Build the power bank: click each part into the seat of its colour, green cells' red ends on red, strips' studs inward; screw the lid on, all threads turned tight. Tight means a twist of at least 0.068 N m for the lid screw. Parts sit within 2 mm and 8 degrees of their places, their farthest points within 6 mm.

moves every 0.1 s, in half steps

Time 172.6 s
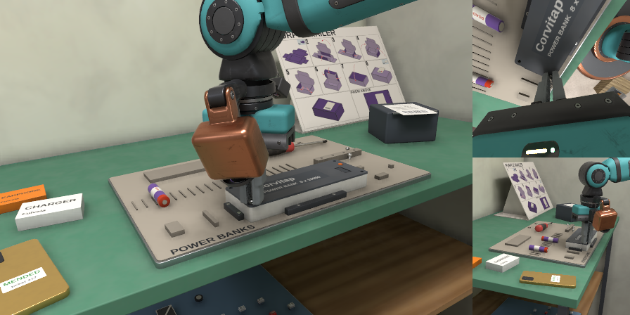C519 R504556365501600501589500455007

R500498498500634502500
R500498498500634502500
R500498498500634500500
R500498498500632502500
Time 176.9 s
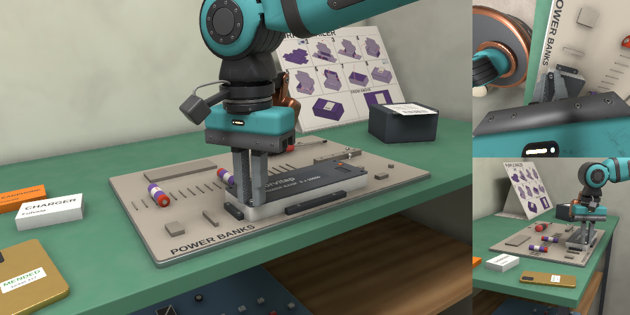C519 R504556365500600499411500546013

R502498500500366500500
R502498500500366500500
R502498500500366500500
R502498498500366502500
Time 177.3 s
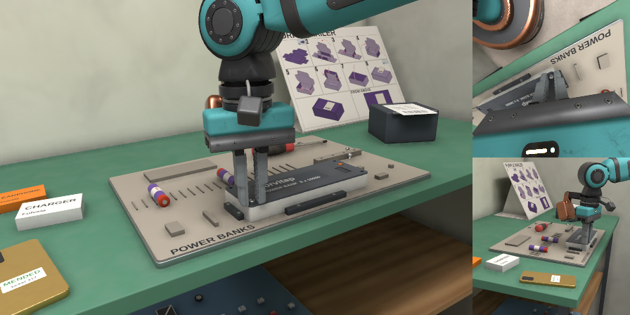C519 R504556365501600500406501466013

R502498498500366502500
R502498498500366502500
R500498500500368500500
R500498500500368500500
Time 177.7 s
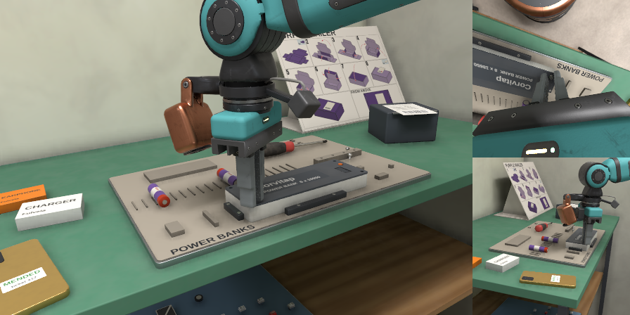C519 R504556365500600500460500408013

R500498500500366500500
R502498498500366500500
R502498498500366500500
R502498498500366500500
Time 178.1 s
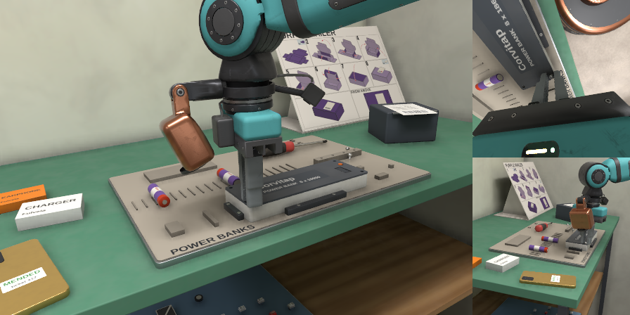C519 R504556365500600501539500408013

R502498500500366500500
R502498500500366500500
R502498500500368500500
R500498498500366500500
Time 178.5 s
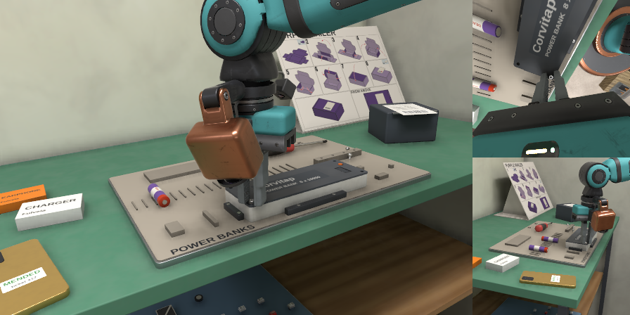C519 R504556365500600501594500465013

R500498498500366500500
R500498498500366500500
R502498500500368500500
R502498500500374500487
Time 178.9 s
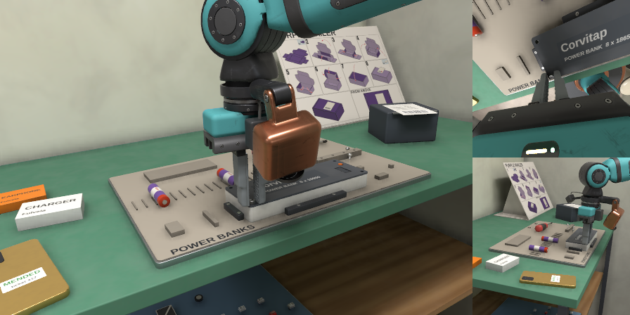C519 R504556365499600500590501545013

R502498500500412498500
R502498498500454498500
hold
R502498500500506500500
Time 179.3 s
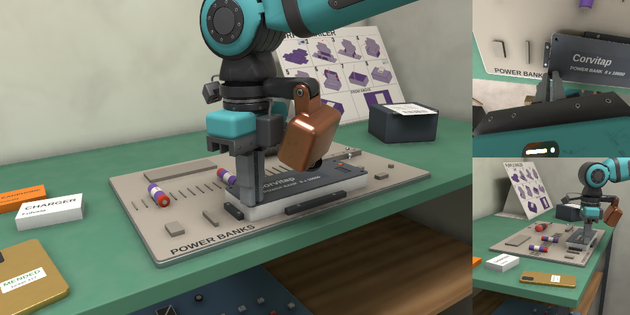C519 R504556365500600499565500576007

R502498500500546500500
R502498500500590500500
R502498500502620500500
R502498500502632500500
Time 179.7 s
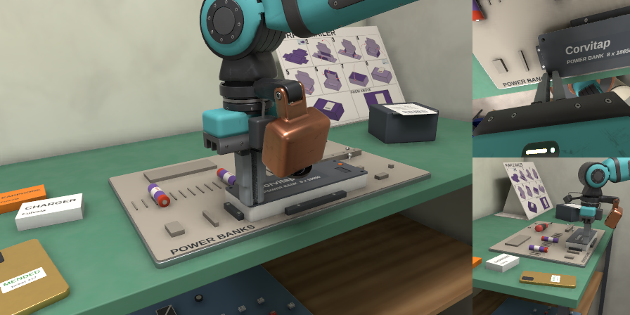C519 R504556365500600500591500542007

R502498500500634500500
R502498500500634502500
R502498500500634502500
R502498500500632500500
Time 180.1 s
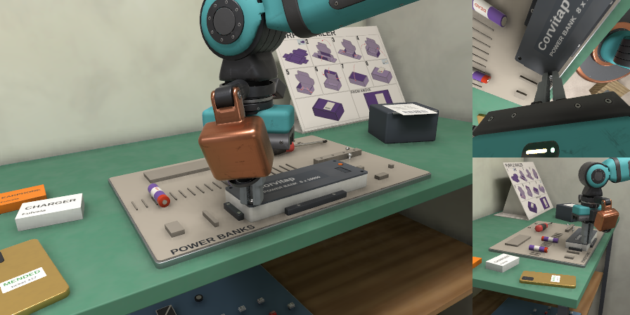C519 R504556365500600500593500462007

R502498500500634500500
R502498500500634500500
R502498500502634500500
R502498500502634500500
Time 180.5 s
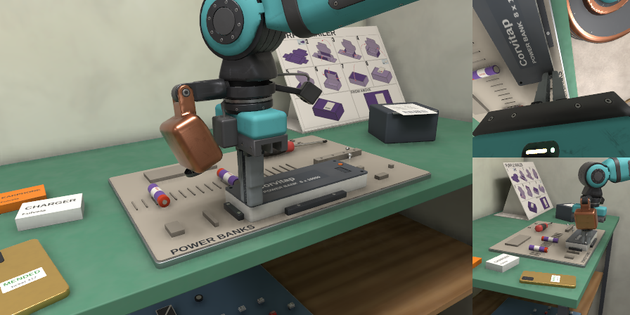C519 R504556365500600500536500407007

R502498500500634500500
R502498500500634500500
R502498500500632500500
R502498500502632500500
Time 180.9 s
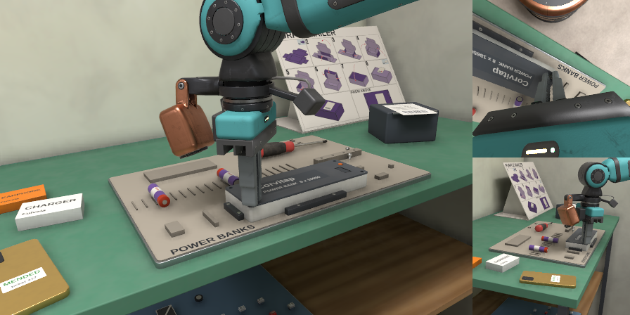C519 R504556365500600499457500410007

R502498500502634500500
R502498500502634500500
R502498498500634500500
R502498498500634500500
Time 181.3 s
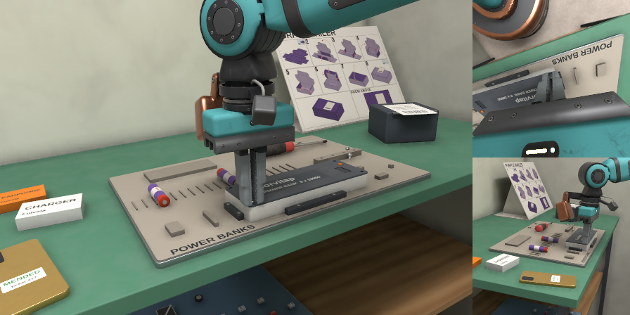C519 R504556365500600500405500469007

R502498498500634500500
R502498498500634500500
R502498498500634498500
R502498498500634498500
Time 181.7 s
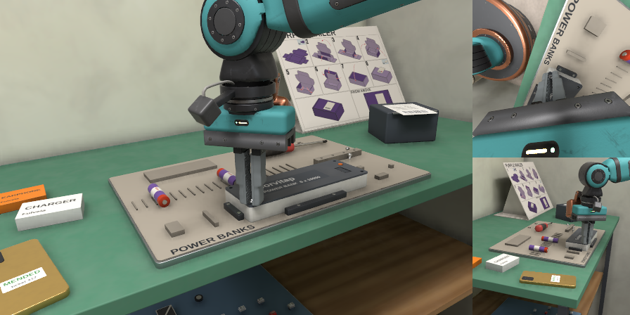C519 R504556365500600500413500549007

R502498500500632500500
R502498500500632500500
R502498500500634500500
R502498498500634500500
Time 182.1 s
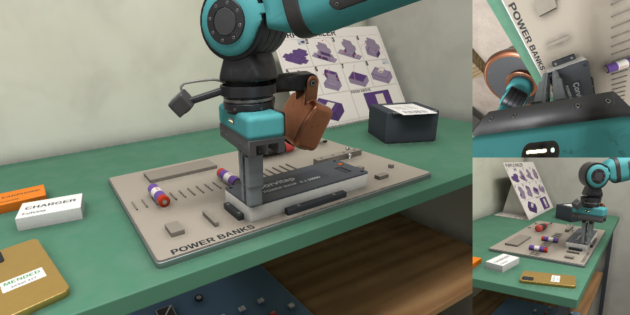C519 R504556365500600500475500597007

R502498498500614500500
R502498498500570500500
hold
hold
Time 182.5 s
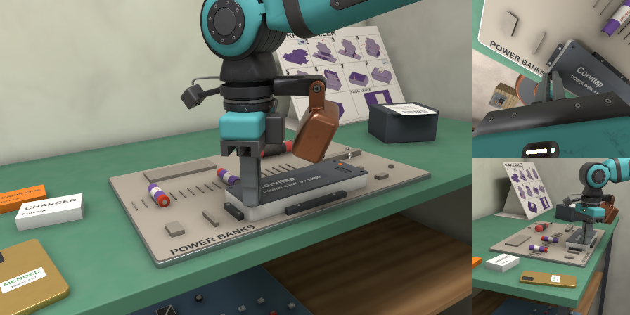C519 R504556365500600500526500597007

hold
R502498500498456500510
R502498500500410500506
R502498500500376500500
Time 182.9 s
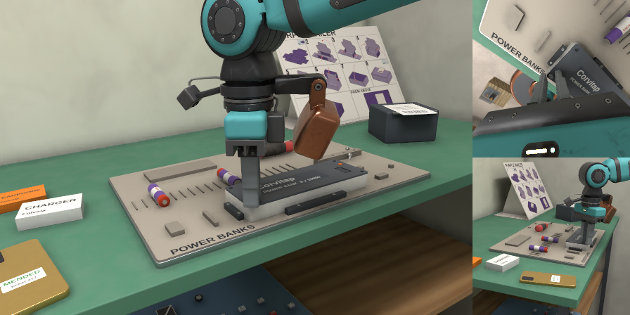C519 R504556365500600500504500600013

R500498498500368500500
R500498498500368500500
R500498498500368500500
R502498500500366500500
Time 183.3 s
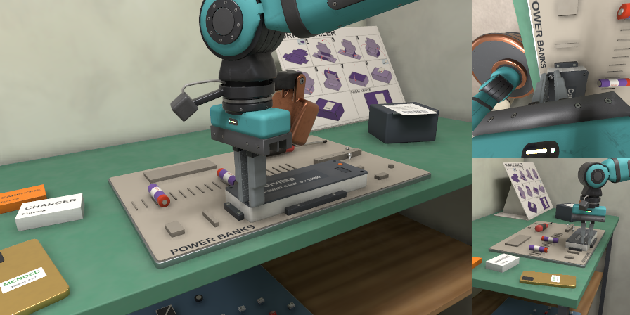C519 R503556365500600499431501572013

R502498500500366500500
R502498500500366502500
R502498498500368502500
R502498498500368502500
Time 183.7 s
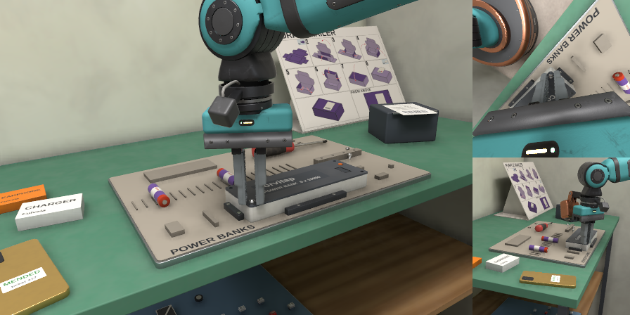C519 R504556365500600499400500499013

R502498498500368500500
R502498500500366500500
R502498500500366500500
R502498500500368502487
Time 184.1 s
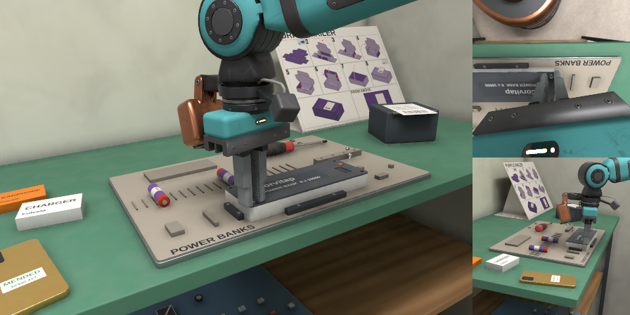C519 R504556365501600500432500427013

R502498498500396502500
R502498498500440500500
R502498500500476500500
R502498500500496500500
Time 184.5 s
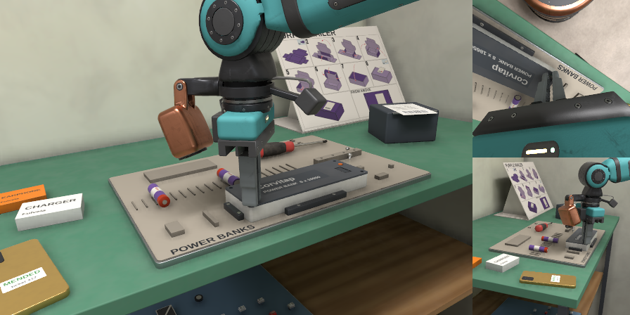C519 R504556365500600500471500404007

R502498500500528500500
R502498500500570500500
R502498500500606500500
R502498498500624500500
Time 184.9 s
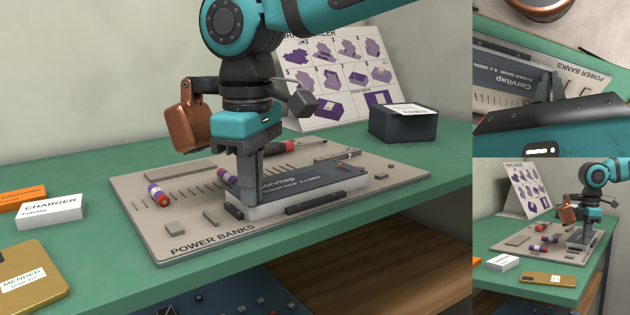C519 R504556365500600500443500418007

R502498498500628500500
R502498498500628500500
R502498498500628500500
R502498498500630500500
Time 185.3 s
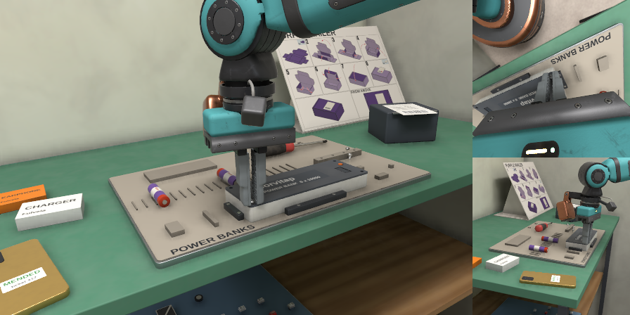C519 R504556365500600500402500482007

R502498500500630500500
R502498500500630500500
R502498500500602498500
R502498500500560498500
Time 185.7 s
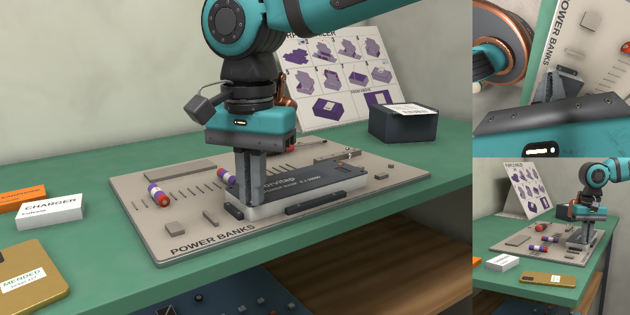C519 R504556365499600500416500554007

hold
hold
hold
hold
hold
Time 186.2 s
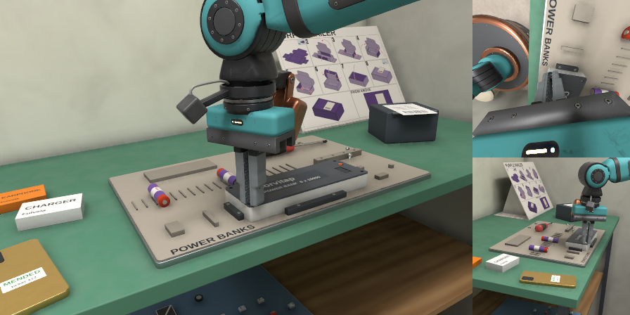C519 R504556365500600499422500562007

R500498498500532500500
R500498498500558500500
R500498498500554500500
R502498500500530500500
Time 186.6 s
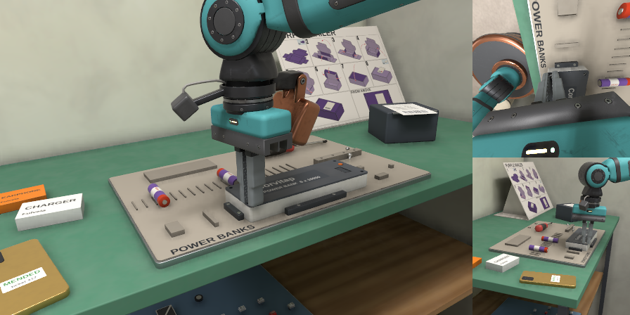C519 R504556365500600500441500580007

R502498500
hold
hold
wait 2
R502498500500546500500
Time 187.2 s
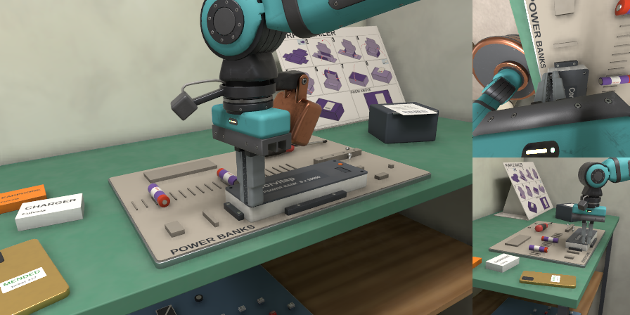C519 R504556365500600499442500582007

R502498500500592500500
R502498498500626500500
R502498498500632500500
R502498498500600498500
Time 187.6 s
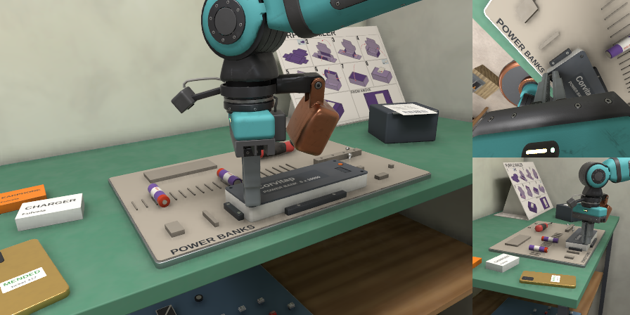C519 R504556365499600500501500600008

hold
R500498498500518500500
hold
hold
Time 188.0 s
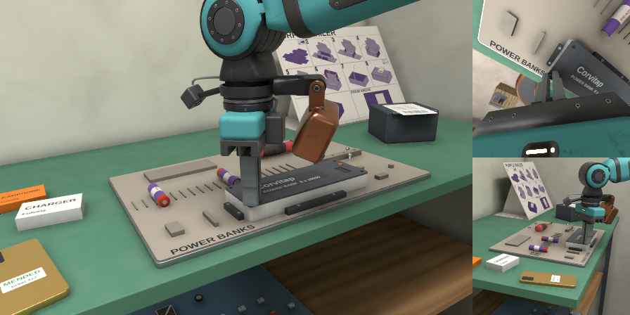C519 R504556365500600500525500597007

R500498500500454500510
R500498500500408500506
R502498498500374500500
R502498498500368500500
